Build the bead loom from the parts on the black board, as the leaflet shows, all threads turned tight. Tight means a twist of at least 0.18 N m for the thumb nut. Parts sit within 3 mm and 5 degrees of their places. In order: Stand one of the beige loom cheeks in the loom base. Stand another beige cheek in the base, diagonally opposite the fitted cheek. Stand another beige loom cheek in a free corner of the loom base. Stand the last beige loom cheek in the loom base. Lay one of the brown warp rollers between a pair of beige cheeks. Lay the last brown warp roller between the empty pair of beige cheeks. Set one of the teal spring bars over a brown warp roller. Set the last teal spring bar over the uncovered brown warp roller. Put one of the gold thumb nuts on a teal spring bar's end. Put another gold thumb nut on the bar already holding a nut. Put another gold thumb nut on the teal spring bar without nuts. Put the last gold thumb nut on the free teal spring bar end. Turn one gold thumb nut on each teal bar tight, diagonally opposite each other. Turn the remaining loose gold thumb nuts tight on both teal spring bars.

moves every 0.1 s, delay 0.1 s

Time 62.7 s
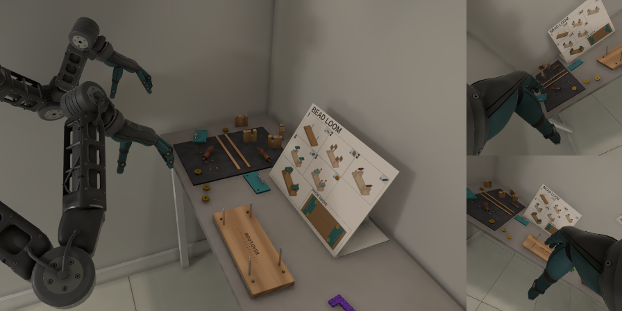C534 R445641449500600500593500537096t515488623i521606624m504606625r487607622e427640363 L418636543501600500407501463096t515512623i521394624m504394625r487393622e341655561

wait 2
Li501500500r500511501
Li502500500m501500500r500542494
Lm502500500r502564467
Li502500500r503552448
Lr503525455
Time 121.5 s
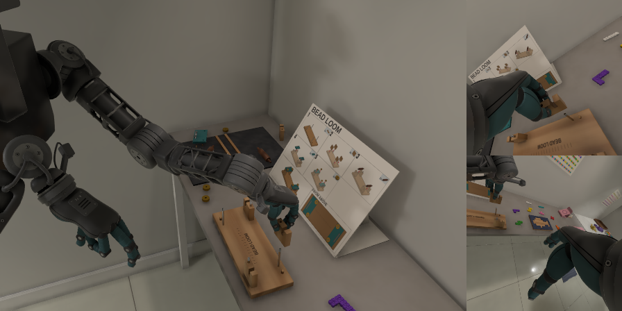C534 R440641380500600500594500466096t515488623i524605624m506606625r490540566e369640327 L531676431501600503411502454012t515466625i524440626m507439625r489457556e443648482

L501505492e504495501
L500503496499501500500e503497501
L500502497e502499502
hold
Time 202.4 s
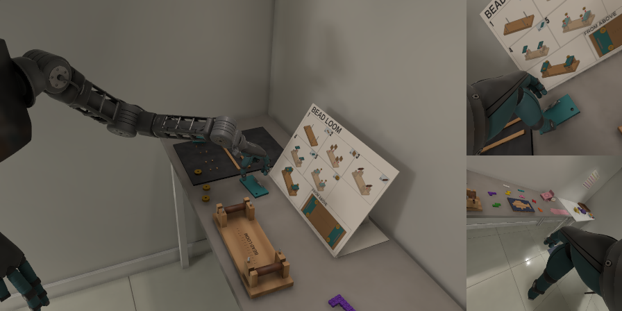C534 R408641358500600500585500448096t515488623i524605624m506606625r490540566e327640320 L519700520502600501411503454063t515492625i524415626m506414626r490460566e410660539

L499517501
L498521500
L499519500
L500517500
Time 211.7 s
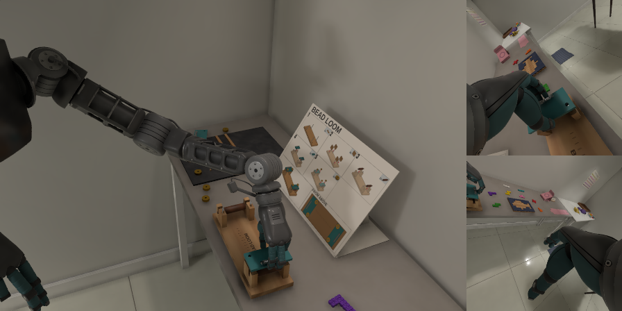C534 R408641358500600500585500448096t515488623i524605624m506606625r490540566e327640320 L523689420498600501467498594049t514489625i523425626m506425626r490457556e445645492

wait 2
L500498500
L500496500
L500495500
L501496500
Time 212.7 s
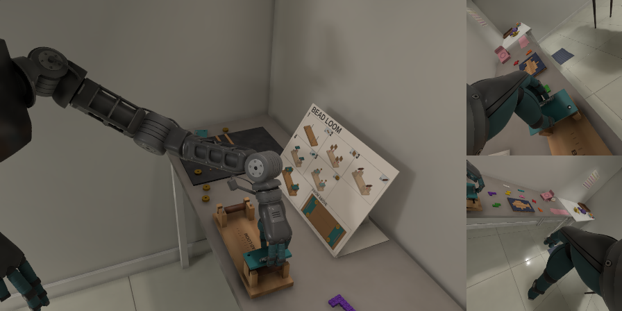C534 R408641358500600500585500448096t515488623i524605624m506606625r490540566e327640320 L523687420498600501467498594041t515485625i524429625m507429625r490457556e445645492

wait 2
L501500500501500501500
L501501500502500502500
L501501499503500502500
L501501499503500503500
L501502499503499503500
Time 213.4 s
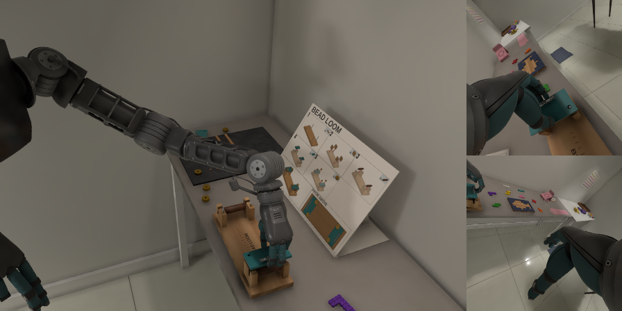C534 R408641358500600500585500448096t515488623i524605624m506606625r490540566e327640320 L523688420496600504467495594041t515485625i524429625m507429625r490457556e446643490

L501502499503499503500
L501502500503500502500
L501502500502500502500
L500502500502500502500
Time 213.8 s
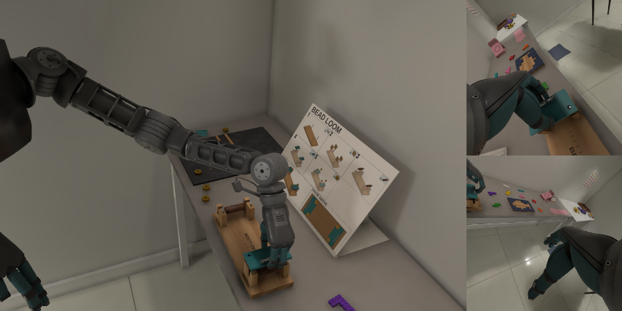C534 R408641358500600500585500448096t515488623i524605624m506606625r490540566e327640320 L524689419492599508466490594041t515485625i524429625m507429625r490457556e447641487

L500502500
hold
hold
hold
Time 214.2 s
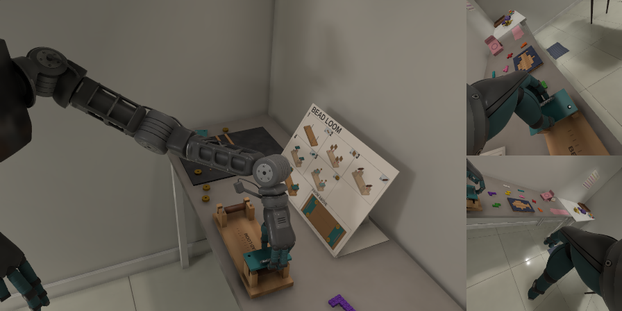C534 R408641358500600500585500448096t515488623i524605624m506606625r490540566e327640320 L524689419490599509466488593041t515485625i524429625m507429625r490457556e447640486

L500501500501500501500
L500501499
L500501499502500501500
Lt503481496
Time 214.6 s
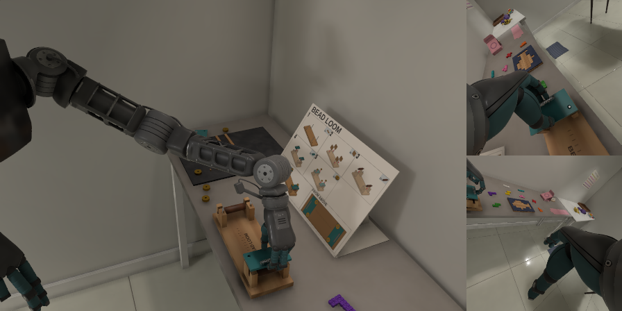C534 R408641358500600500585500448096t515488623i524605624m506606625r490540566e327640320 L524690419489599510467487593041t515485625i524429625m507429625r490457556e448639485

L500501499
hold
L500501499
L500501500
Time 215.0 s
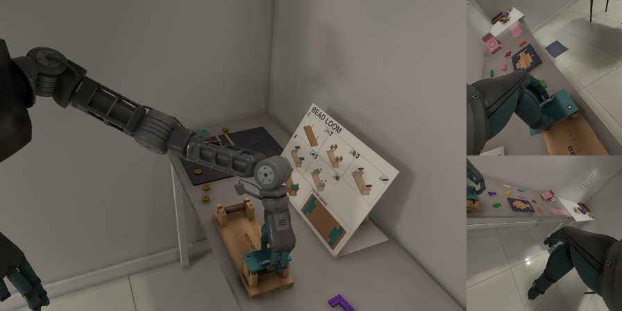C534 R408641358500600500585500448096t515488623i524605624m506606625r490540566e327640320 L523690419488599511466485593041t515485624i524430625m507430625r490457556e448639484

L500502500
hold
L500501500
hold
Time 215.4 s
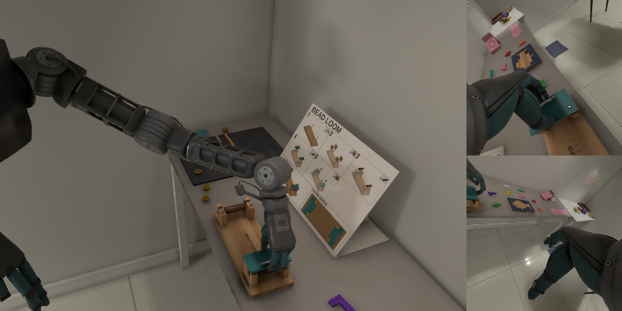C534 R408641358500600500585500448096t515488623i524605624m506606625r490540566e327640320 L524691419488599511467485593041t515485624i524430625m507430625r490457556e448639484

hold
L500501500501500501500
hold
L501502499501501501500
L501503500
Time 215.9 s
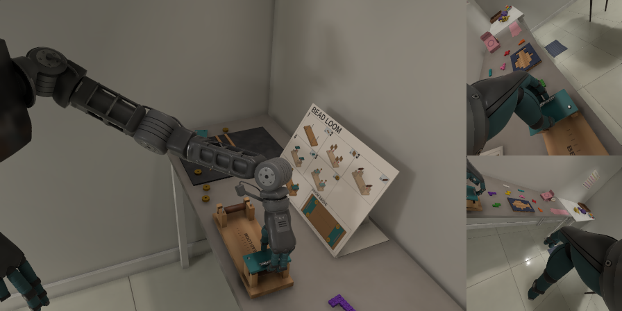C534 R408641358500600500585500448096t515488623i524605624m506606625r490540566e327640320 L524691419487598512467484593041t515485624i524430625m507430625r490457556e448638482

L500504500500500501500
L500504500
L500503500
L500502500
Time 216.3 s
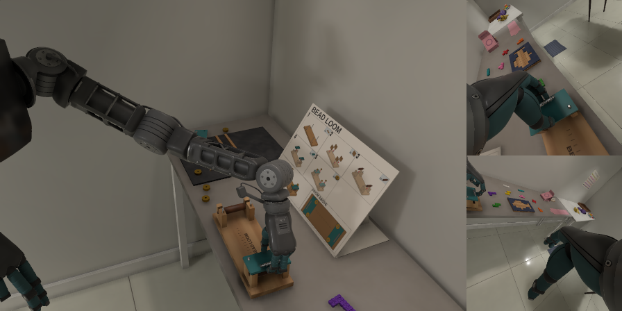C534 R408641358500600500585500448096t515488623i524605624m506606625r490540566e327640320 L524693419486598513467484593041t515485624i524430625m507430625r490457556e448637481

L500502500
L500503500
hold
hold
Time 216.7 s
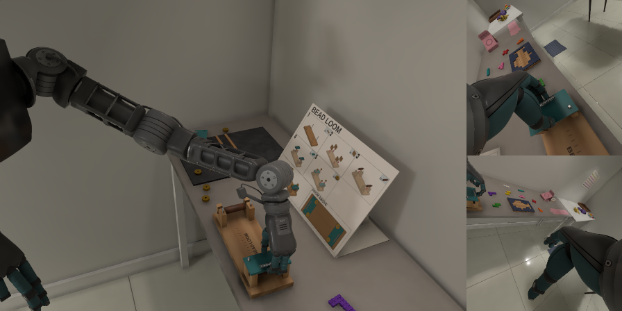C534 R408641358500600500585500448096t515488623i524605624m506606625r490540566e327640320 L524693419487598512467484593041t515486624i524430625m506430625r490457556e448637481

hold
Lt501490499i499504499m500504499
Lt500499500i500501500m500501500
Lt500502500i500498500m500498500
Lt500504500i500495500m500495500
Lt500509500i500486500m500485500r500501502
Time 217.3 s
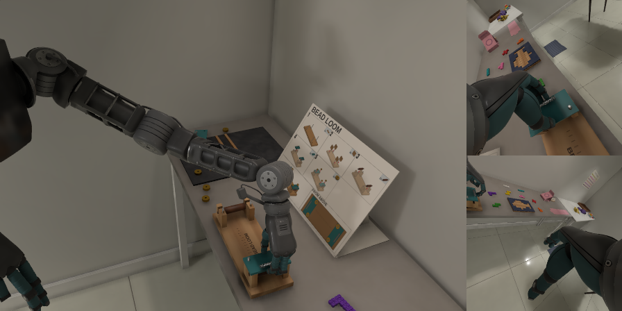C534 R408641358500600500585500448096t515488623i524605624m506606625r490540566e327640320 L524693419487598512467484593043t515487624i524429625m507430625r490457556e448637481

Lt500514499i500483500m500482500r500501505
Lt500513499m500487500r500501506
Lt500504500r500501505
Lt499496500r500501505
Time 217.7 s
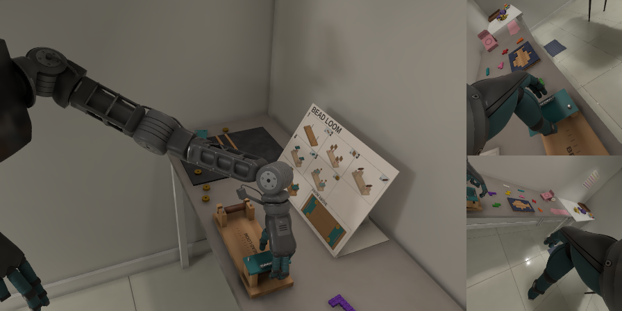C534 R408641358500600500585500448096t515488623i524605624m506606625r490540566e327640320 L524694419486598513467483593071t516500624i524413625m507413625r490458560e448637481

Lr500502504
Lt500495500r500501503
hold
L500499500r500500501
